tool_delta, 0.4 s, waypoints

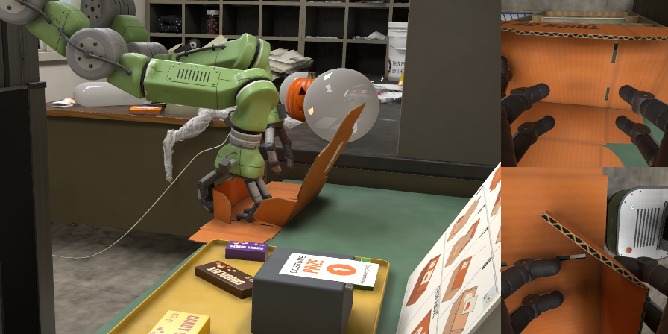R -32 364 1195, -17 98 8, -92 -19 34, 45, tips 18 -29 129, 18 32 131, -18 32 131, -18 -30 129. L 63 294 1318, 24 95 -17, 34 8 94, 71, tips 19 43 145, 18 -44 146, -18 -40 142, -18 44 145. Base. Camera 369, 1 22 98, 100 -3 0

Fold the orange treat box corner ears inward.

R501501507497500500506t500490505i500497499m500496499r500492504 L542557464504521500481t500493491i500512484m500508489r500488485 B500500500
